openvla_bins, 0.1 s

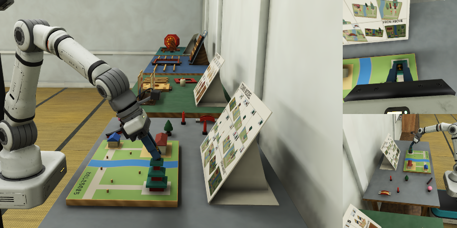R -43 109 949, 50 84 22, -3 27 -96, 15. Base. Camera 495, 0 -96 -28

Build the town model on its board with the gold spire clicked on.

128 128 128 128 128 128 69 128 128 128
